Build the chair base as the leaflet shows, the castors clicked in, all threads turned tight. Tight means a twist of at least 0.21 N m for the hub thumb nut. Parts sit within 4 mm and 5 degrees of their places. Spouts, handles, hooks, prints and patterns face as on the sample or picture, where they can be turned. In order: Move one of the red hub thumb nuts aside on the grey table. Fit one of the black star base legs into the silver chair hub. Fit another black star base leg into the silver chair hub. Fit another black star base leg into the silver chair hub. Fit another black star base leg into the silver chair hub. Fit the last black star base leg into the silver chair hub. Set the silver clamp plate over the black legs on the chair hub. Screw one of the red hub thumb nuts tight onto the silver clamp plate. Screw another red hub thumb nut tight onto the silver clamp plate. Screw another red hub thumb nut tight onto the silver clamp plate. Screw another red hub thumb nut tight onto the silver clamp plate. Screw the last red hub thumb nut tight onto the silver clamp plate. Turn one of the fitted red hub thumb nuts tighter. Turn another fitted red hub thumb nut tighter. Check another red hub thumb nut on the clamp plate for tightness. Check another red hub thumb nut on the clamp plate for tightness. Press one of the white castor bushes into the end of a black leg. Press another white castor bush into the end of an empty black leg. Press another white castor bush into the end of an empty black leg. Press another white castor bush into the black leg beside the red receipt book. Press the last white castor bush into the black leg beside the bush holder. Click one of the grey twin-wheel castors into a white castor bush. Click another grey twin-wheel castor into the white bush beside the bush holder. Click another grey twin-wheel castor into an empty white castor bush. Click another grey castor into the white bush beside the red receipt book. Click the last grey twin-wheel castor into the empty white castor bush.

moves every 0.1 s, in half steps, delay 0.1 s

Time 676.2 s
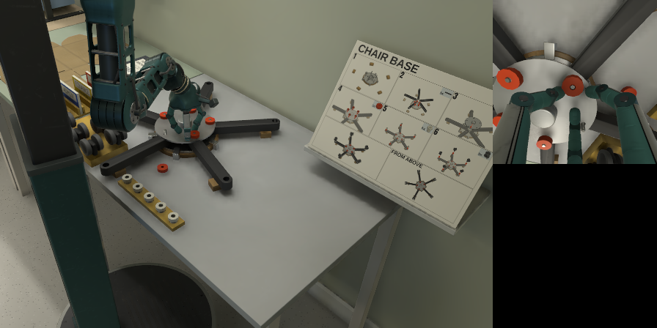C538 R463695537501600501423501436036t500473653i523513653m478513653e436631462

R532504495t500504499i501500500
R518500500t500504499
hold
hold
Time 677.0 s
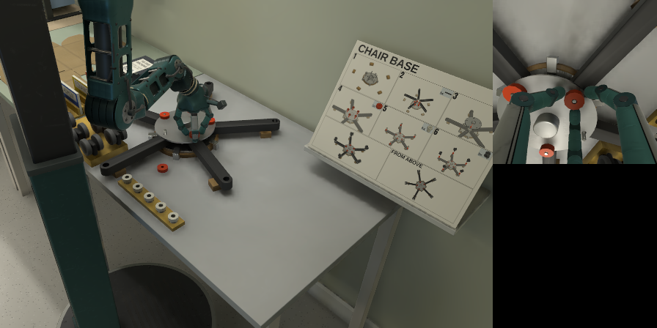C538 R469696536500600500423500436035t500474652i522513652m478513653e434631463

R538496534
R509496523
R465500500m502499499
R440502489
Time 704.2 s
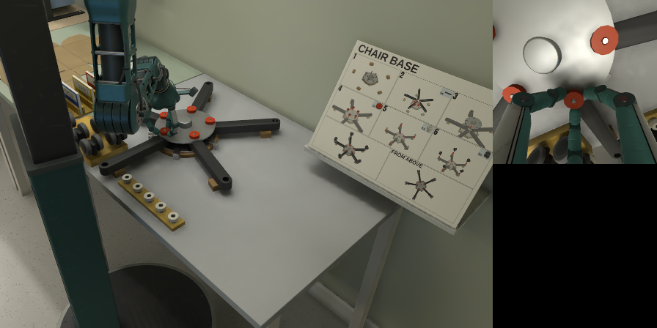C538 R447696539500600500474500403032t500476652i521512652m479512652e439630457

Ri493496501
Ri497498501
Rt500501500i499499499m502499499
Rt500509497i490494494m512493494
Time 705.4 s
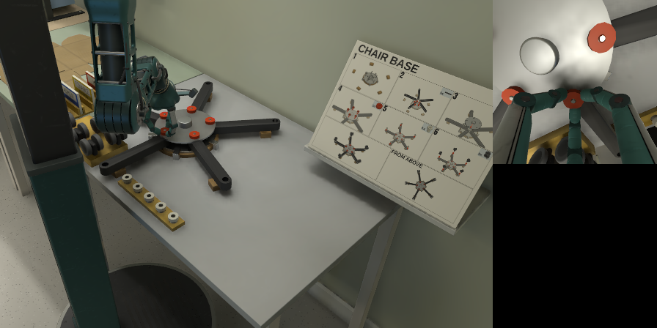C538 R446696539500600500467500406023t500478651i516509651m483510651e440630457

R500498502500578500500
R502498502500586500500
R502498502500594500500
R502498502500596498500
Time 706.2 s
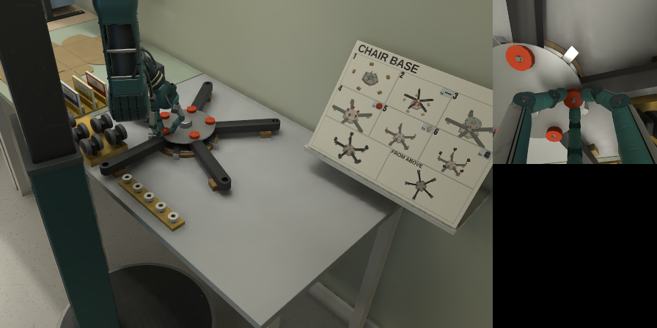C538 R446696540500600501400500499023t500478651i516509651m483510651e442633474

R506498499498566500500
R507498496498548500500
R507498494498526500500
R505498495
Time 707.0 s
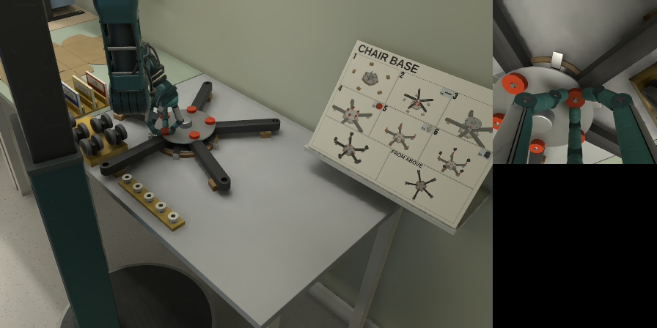C538 R447696540501600501408500538024t500480651i518511651m484509651e440633481

Ri501500500m499500500
Rt500499500m499501500
Rt500499500i500500499
R500502498
Rm502499499
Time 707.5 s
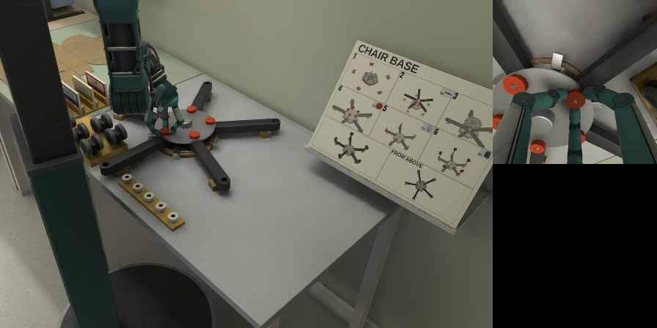C538 R447696540501600500408500539029t500477651i520511651m480511652e440633481

hold
Rm503499499
hold
R500500498500480500500m503498498
R500500498500446500500
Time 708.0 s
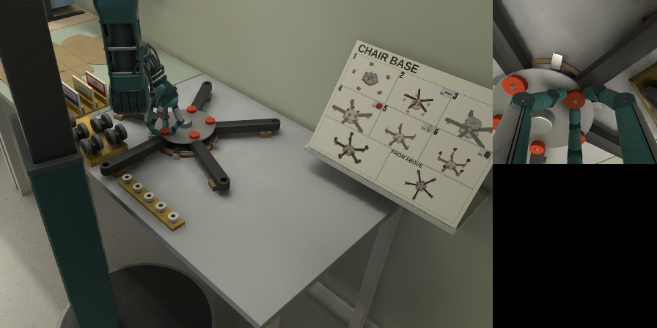C538 R447696540500600500408500539029t500477651i520512651m480511652e440633482

R500500498500422500500
R500500498500414500500t500501499m504498498
R500500498500412500500i500500501
R502500498500410500500t500501500m504498499
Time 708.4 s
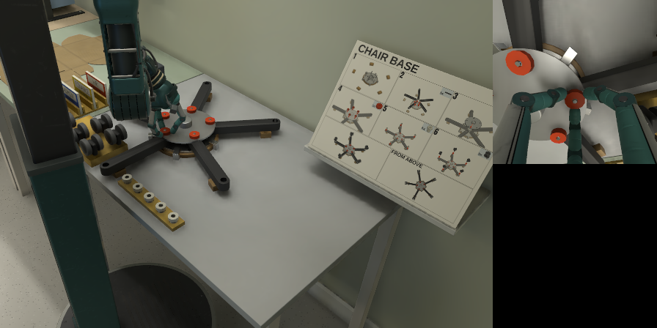C538 R446696540500600500400500492029t500477651i520512651m481511651e442633474

R502498500500430500500t500502500
R500498498502466500500i499500500
R499500496502490500500
Rm505497498
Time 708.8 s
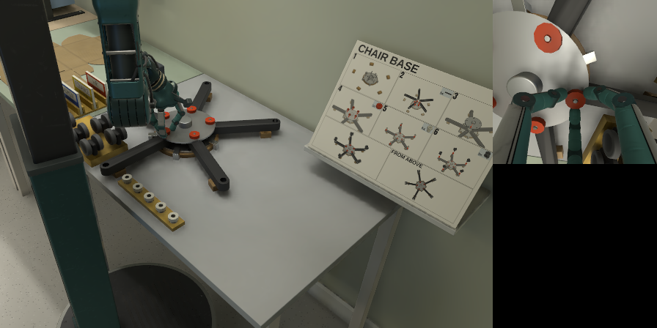C538 R447696540500600500415500448029t500478651i520512652m480511651e443632466

hold
Rt500497501i497498500m499501501
Rm498501501
Ri496498500
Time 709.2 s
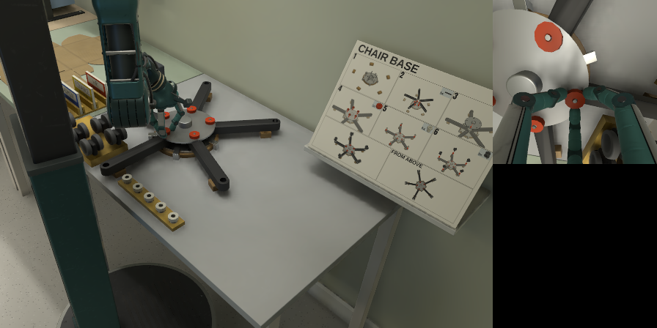C538 R446696540501600500415501447029t500477651i520511652m480511652e443632466

Rt500505498i494497497m507496497
Rt500517493i481489489m521488489
Rt500526487i470483478m533481478
Rt500526486i469482476m533481476
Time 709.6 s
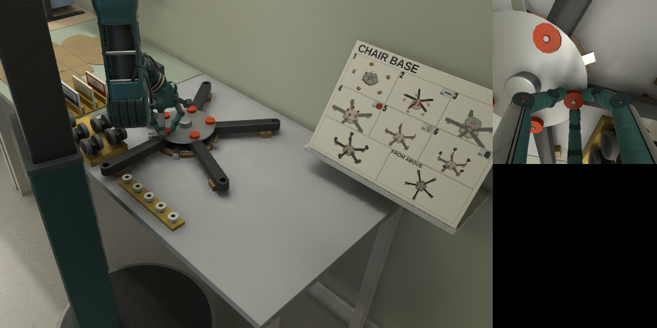C538 R446696539500600500415500447026t500478651i516509651m480511652e443632465

Rt500526485i468482475m534481475
R502498502500514500500t500528483i466481472m535480472
R500498502500538500500
R500498500500560500500
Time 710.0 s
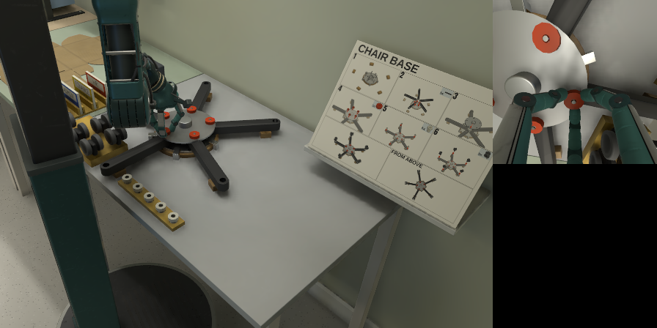C538 R446696539500600500414500450024t500479651i516509651m481511651e443632466

R500498500500574500500m535480473
R498498500500578500500
R499498504500576500500t500525486i467481473
R499498506500572500500
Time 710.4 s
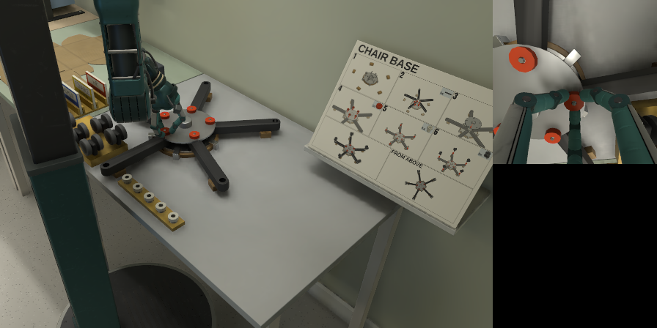C538 R447696539500600500400500495023t500481650i515508650m480512651e442633474

R500498508500562500500t500524486i468482474m538479471
R503500505500544500500t500526484i468482474m538479470
R506500501500524500500t500529483i468483474m536480472
Ri468483475m534481473
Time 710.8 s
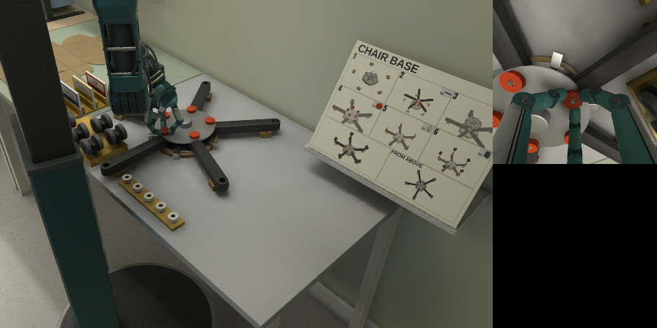C538 R446696540500600500406500534023t500477651i514508650m482510651e440633481

hold
hold
Rt500516493i482490490m519489489
Rt500499500i499500500m501500500
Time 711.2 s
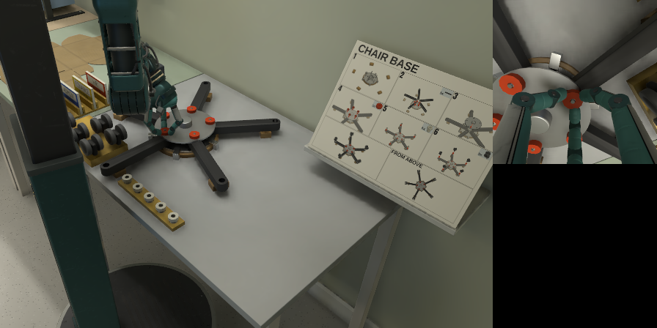C538 R446696540500600500407500537023t500477651i514508650m482510651e440633481

Ri501500500m499500500
R506500499t500499500
R504498499500500500500
R504496499500492500500
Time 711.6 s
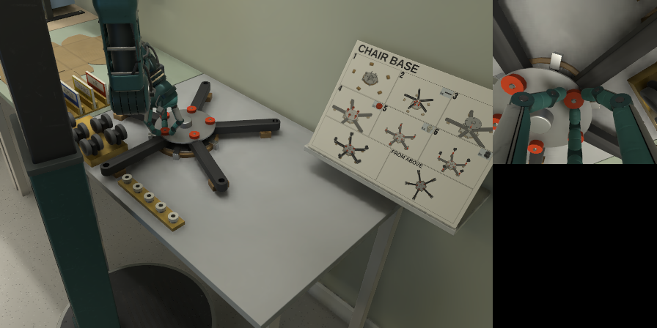C538 R446696540500600500408500538028t500476651i517510651m480512652e440633481

R504484499500482500500
R504468501500472500500t500502500i496498498
R509458514498464500500
R519454537498462500500t500500501i503502500m498501500
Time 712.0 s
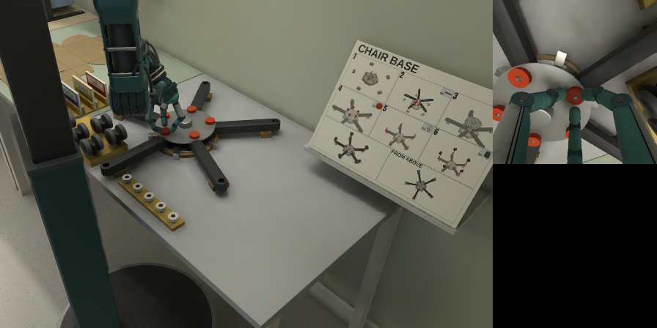C538 R447692540500600500404500527026t500476651i516509651m481511651e441633479

R527458555500460500500t500498501i506503502m497502501
R530470561500460500500
R530484561500460500500t500498501i504502502
R532492559502460500500
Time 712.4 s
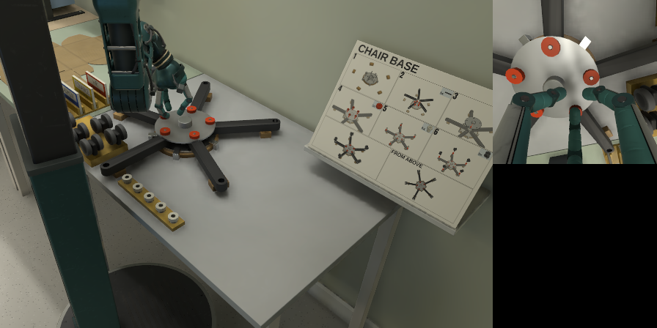C538 R452684550500600499400500498031t500476652i520511652m479512652e440633484

R531498557502460500500t500499500
R529504555502460500500
R528512553502460498500
R525518550500460498500
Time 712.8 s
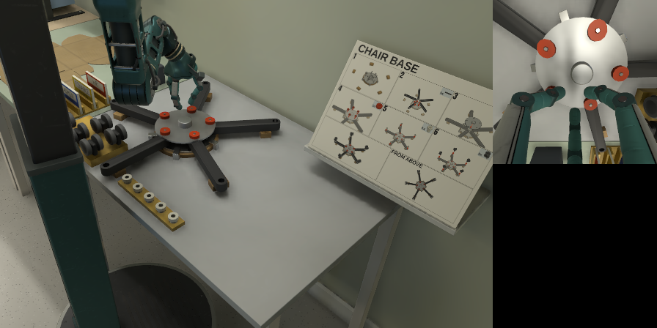C538 R458683562500600500405500469034t500475652i522512653m478513652e441633491

R520528543500462500500
R514542534500464500500
R509546521502470500500
R502542510502478500500
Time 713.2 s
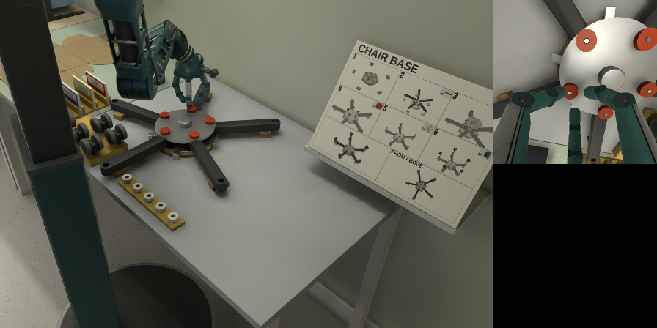C538 R463690572500600499418500443034t500474652i522512653m478513652e442632496

R498530500502486502500
R498514498
R500504498
hold
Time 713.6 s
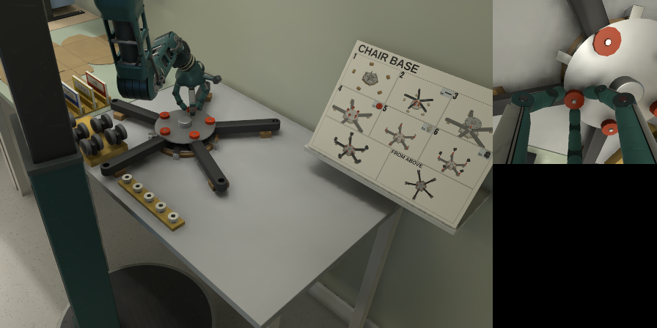C538 R463696573500600500425500434034t500474652i522512653m478513652e442632496

hold
Rt500504500i495497500m504498500
R500500502
Rt500504500i495497500m504498500
R500500500500504500500t500501500i499499500m501499500
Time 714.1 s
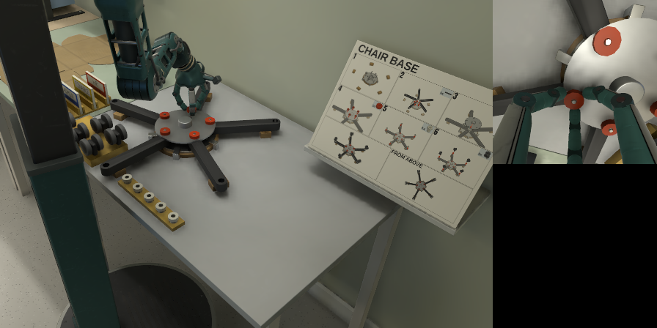C538 R463696573500600500425500434029t500477652i519511653m480511653e442632496

R500500500500530500500t500512495i484491491m516491492
R500500500500558500500t500524487i470483479m529483480
R500500502500574498500t500531481i463479469m538478469
R500500502500584498500
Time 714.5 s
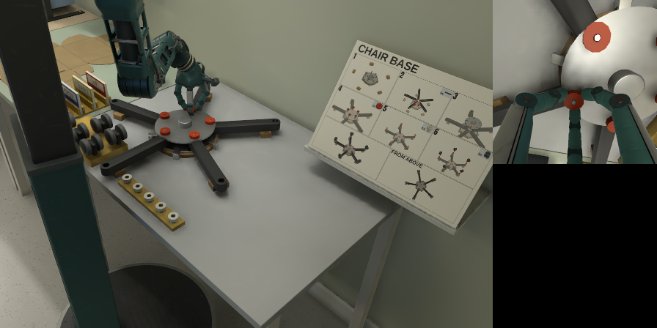C538 R463696573500600500412500452024t500479652i516509652m481511652e442631499

R503498503500592500500i465480471m536479471
R504498501500598500500i466480472m535480472
R504498501500598500500
R506498499500596500500
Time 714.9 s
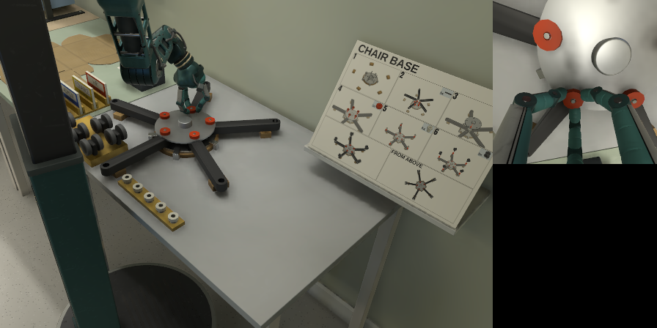C538 R462696573500600500401500513023t500478652i515509651m483510651e442628510

R507498496498590500500i466480473m533480473
R505498495498582500500i465479471m533480473
R498498498498570500500
R500500502500558500500t500526484i464478470m537478471
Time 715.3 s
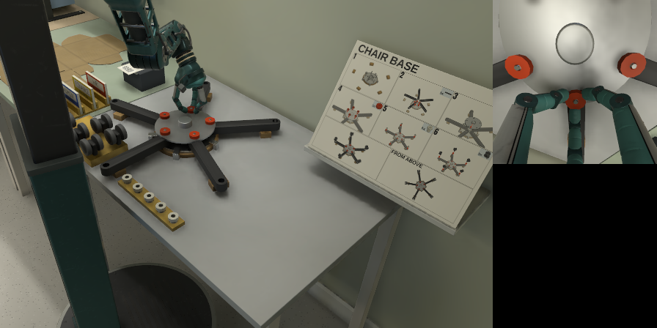C538 R463696573500600500427500568023t500482650i517510652m481511652e444623521

R503500505500536500500
Ri466480472m539477470
hold
hold
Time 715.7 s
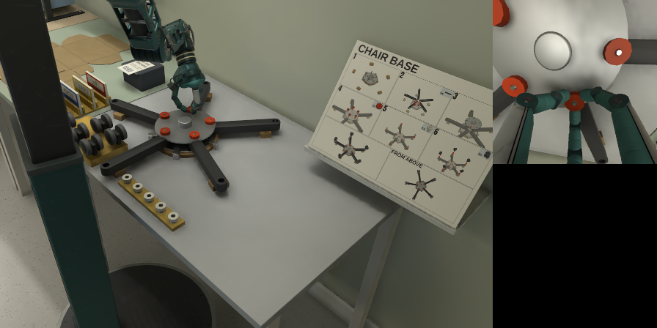C538 R462696572501600499446501584023t500482650i515509651m479512652e445621525

Rt500513493i481489488m522487488
Rt500499500i499500500m501500500
Ri501500500m499500500
R505500505t500499500i501500500
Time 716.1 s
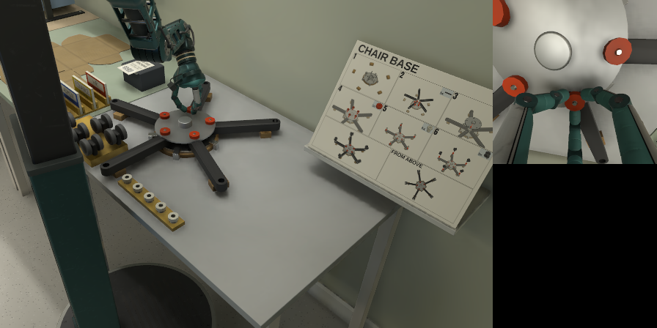C538 R462696572501600499446501584027t500480651i517510652m478513653e445621525

Rt500499500i500500499m499501500
hold
hold
Ri497498499m501500500
R500496502502494500500
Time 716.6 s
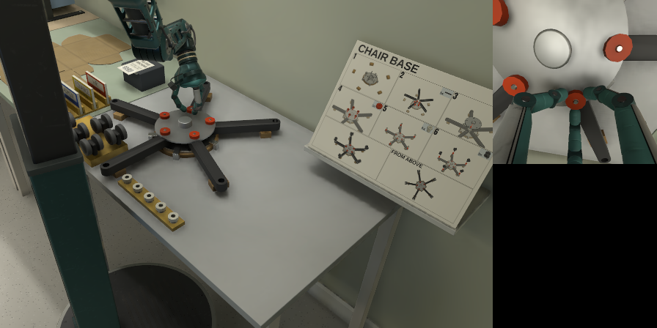C538 R463696573500600499448501585031t500479651i520512652m477513653e446621525

R500492502500484500500i496498499
R501478496500466500500i496498498
R503458487502448502500t500501499i496497498
R504448464502434502500i498499499
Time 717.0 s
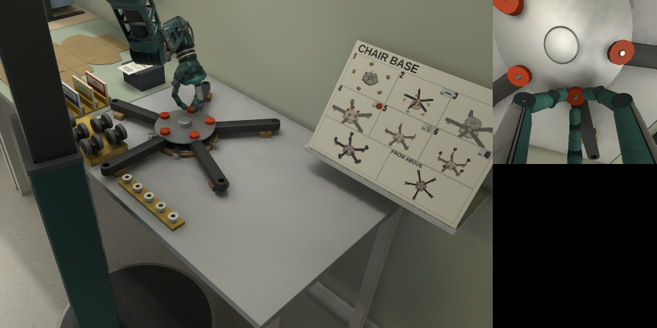C538 R463693573501600500434500575028t500479651i518510651m478513653e445622523

R505448433500424500500t500498501i504502501
R507460410498420498500t500496502
R506478400498420498500t500496502i505503502
R508496400498418498500i503502501
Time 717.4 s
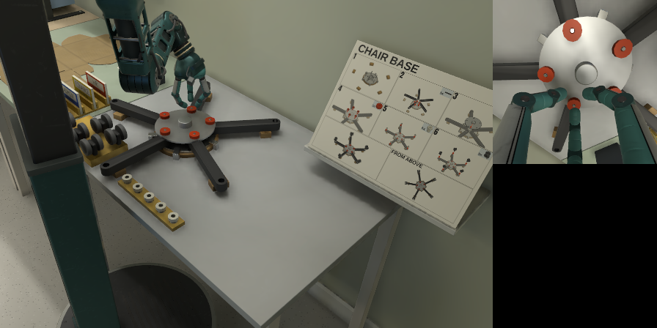C538 R464683558500600500404500529031t500477652i520511652m478513653e442631501

R509514404498418500500
R513532419500424500500t500499500
R515552441500432500500
R515558466500446500500
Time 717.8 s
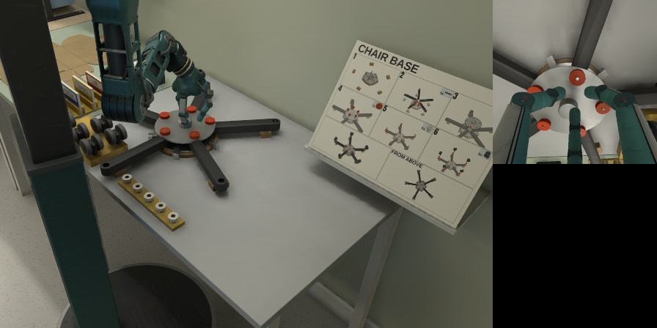C538 R467687540500600500404500472034t500475652i522513652m478513653e439633473

R513550485502464500500
R507532496502480500500
hold
hold
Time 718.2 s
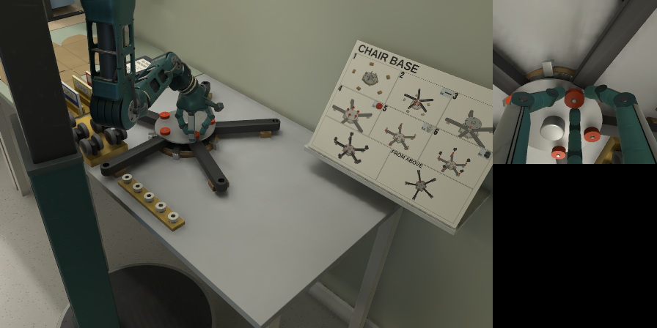C538 R469696536500600500413500450034t500474652i522513652m478513653e436632465

hold
Rt500504500i496497500m504497500
hold
Rt500505500i496497500m505497500
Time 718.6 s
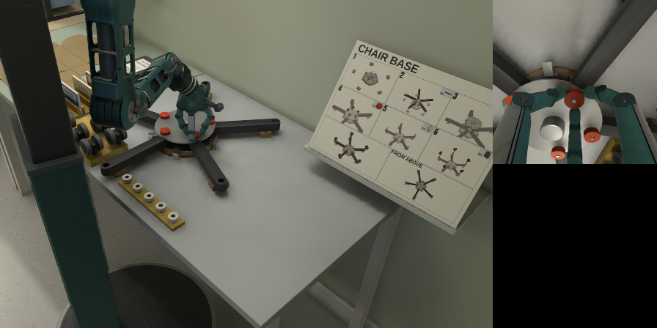C538 R469696536500600500413500450031t500476652i521512653m480512653e436632464

Rt500499500i495497500m501500500
Rt500506498i493496497m508495497
Rt500519491i478487486m523487486
Rt500525487i472484480m530483480
hold
Rm528484481
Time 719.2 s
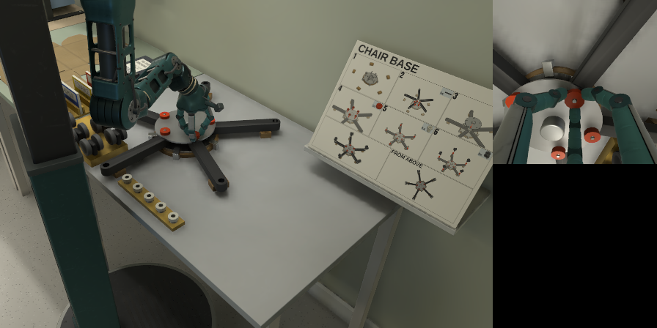C538 R469696536500600500413500450024t500479652i517510652m482510652e436632464

Rt500525487i469482478m531482478
R502500500500514500500t500528484i466480474m534480474
R502500500500540500500t500530482i464479470m536479470
R500500500500564500500
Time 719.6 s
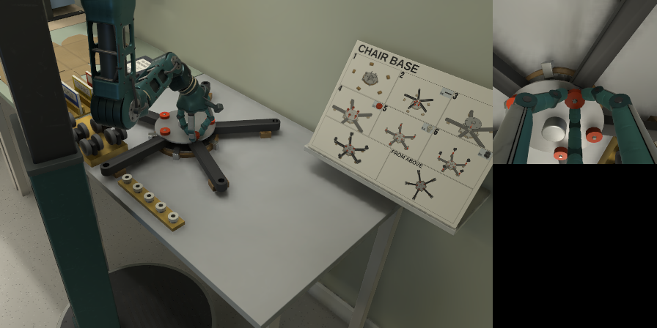C538 R469696537500600500410500457024t500479652i517510652m483510652e436632465

R500500500500576500500
R498498502500584500500
R499498504500590500500
R499498506500588498500i466481472
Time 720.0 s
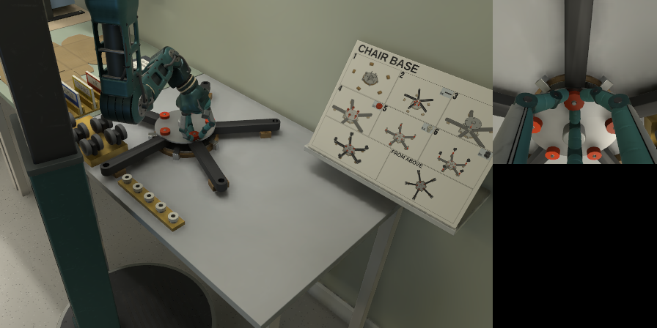C538 R469696536500600500401500511023t500481651i515509651m481511652e439633472

R499498506500582498500
R501498506500572500500
R503498505500564500500t500527484i466481473m539477469
R504498501498546500500t500530482i466482473m538478468
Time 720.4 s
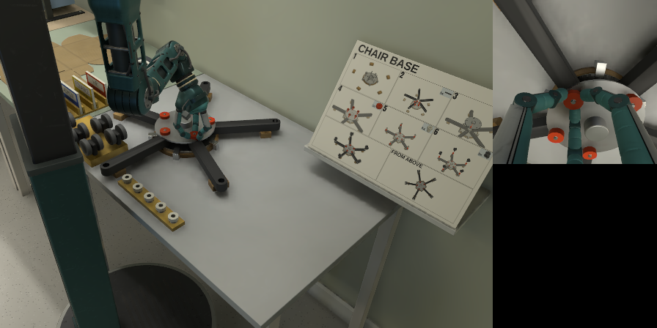C538 R469696536500600501420500560023t500479651i515509651m482510652e441633481

R503500497498524500500i466482473m537478470
hold
R505500495500506500500
hold
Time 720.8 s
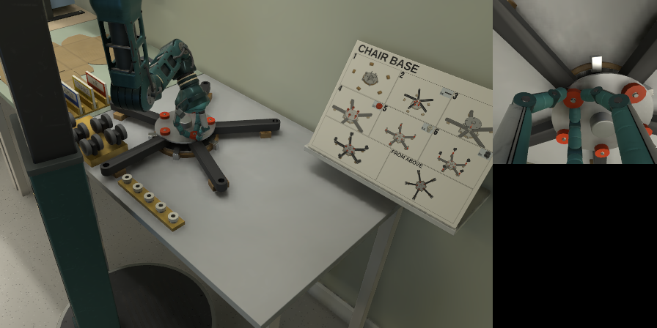C538 R469696537501600500429501570023t500478652i516509651m483510652e441633485

R503500495500506500500
Rm536478470
hold
Rt500517493i481489489m520488488
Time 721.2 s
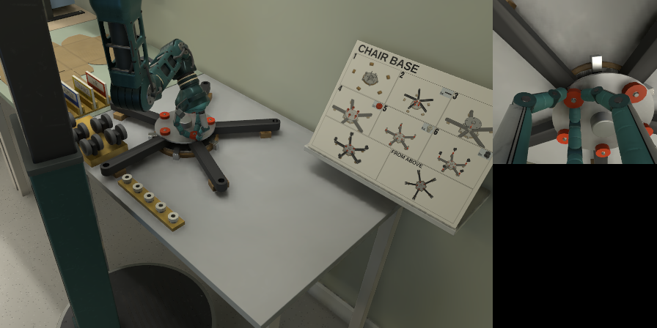C538 R469696537501600500429501571023t500478652i516509651m483510652e441633485

Rt500499500i499500500m501500500
Ri500500501m499500500
R502500498t500498500i500500499m499500500
Rt500497500i500500499m500500499
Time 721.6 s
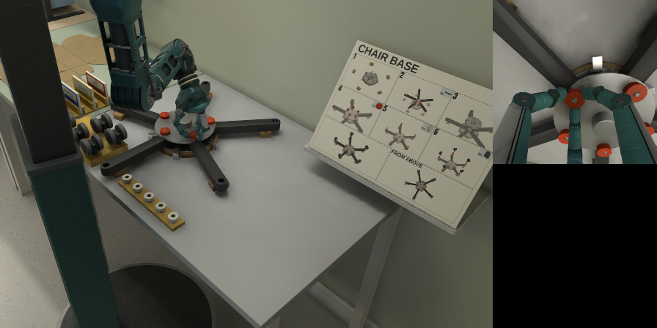C538 R469696537501600500430501572028t500477652i519511653m481511653e442633485

Rm500500499
Rt500499500
Rt500502500
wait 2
R500496500500494500500
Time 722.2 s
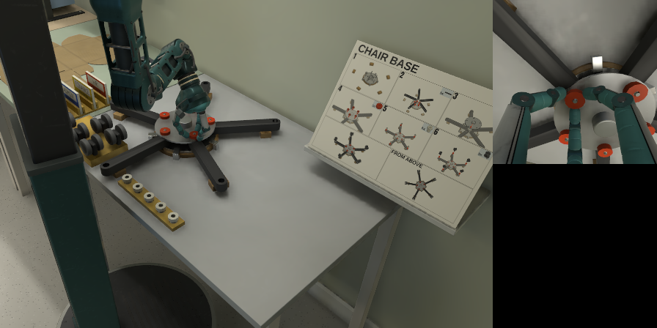C538 R469696537501600500431501572030t500476652i519511652m480512652e442633485

R500488500500484500500i498499499
R497474503500470500500
R488456509500454500500
R477450517500438500500t500499500i502501500m498501500
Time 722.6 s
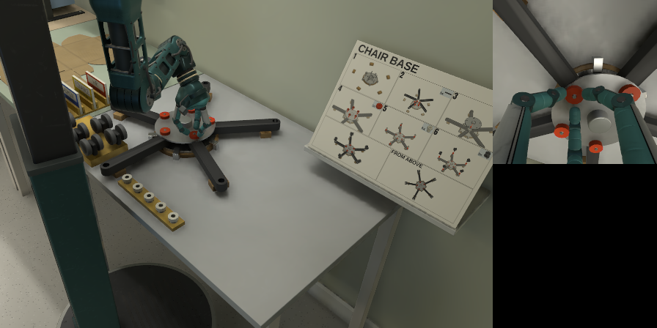C538 R469692537500600500420500560028t500476652i518510651m480512652e441633484

R469456525500430500500i504502501
R462468531500426500500t500498500
R458480534500424500500
R459488536500424500500t500499501
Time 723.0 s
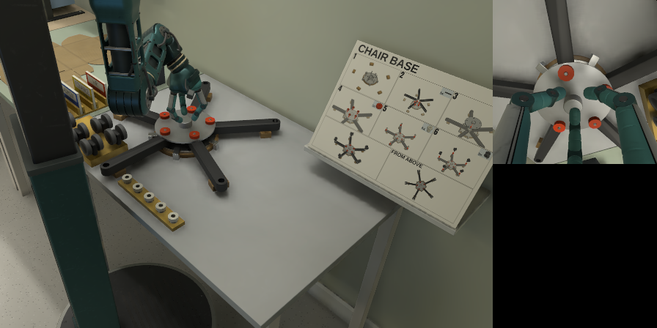C538 R462684543501600500401501512033t500475652i521512652m478512652e440633480

R459494536500424502500
R458500534500424502500
R458506534500424502500
R461516535500424502500
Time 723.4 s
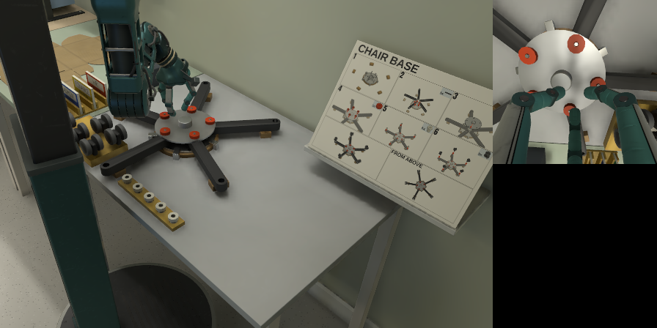C538 R453683550501600500410500457034t500474653i521512652m478513652e440633478

R463526537500426502500
R468536538500428500500
R473546537502432500500
R480548531502446502500
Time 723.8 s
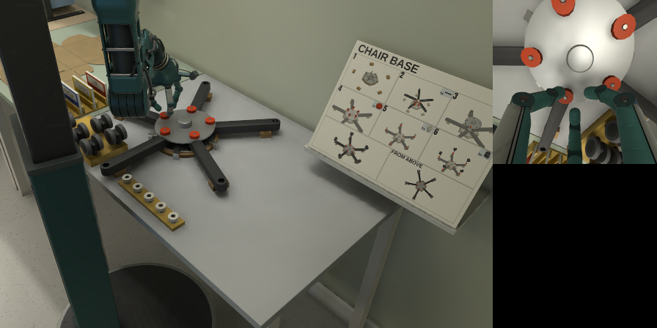C538 R445689558501600499445500416034t500474653i522512652m478513652e441633478

R488542521500462502500
R494526512500478500500
R497510505
hold
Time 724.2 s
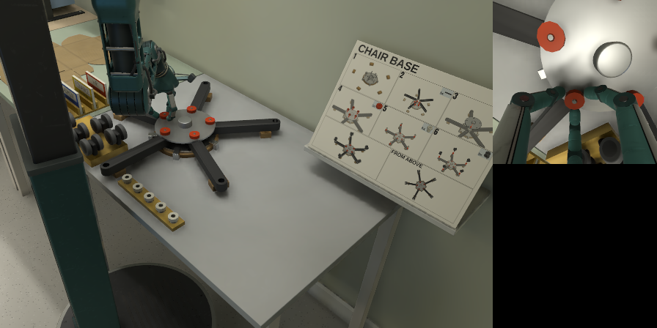C538 R443696563501600499467500405034t500474653i522512652m478513652e440633480

R500500500500500502500
hold
hold
hold
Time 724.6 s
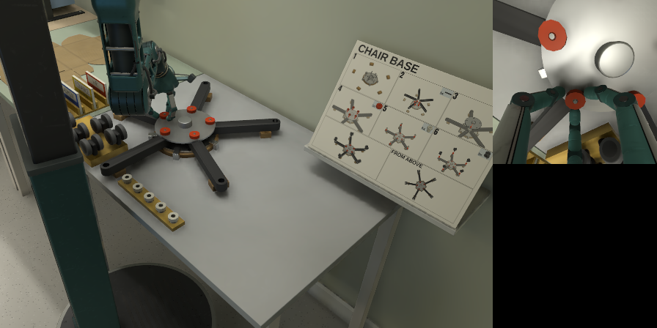C538 R443696563500600500468500405034t500474653i522512652m478513652e440633480

Rt500506500i496498501m503498501
Ri493496501
Rt500506499i496498500m504498500
Rt500501499i500500499m505497499
Rt500508497i490494495m509495496
Rt500520491i476486486m522487487
